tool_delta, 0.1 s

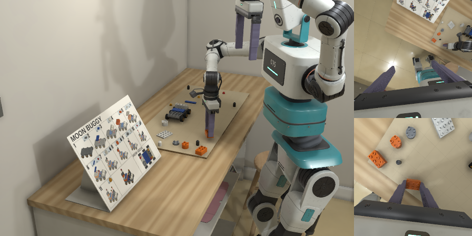R 150 880 1753, 0 100 0, -16 0 99, 46. L 229 393 1387, 0 100 0, -19 0 98, 128. Base. Camera 923, 0 42 91, 100 0 0

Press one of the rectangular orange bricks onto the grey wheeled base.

R522536468500500510490 L500500500
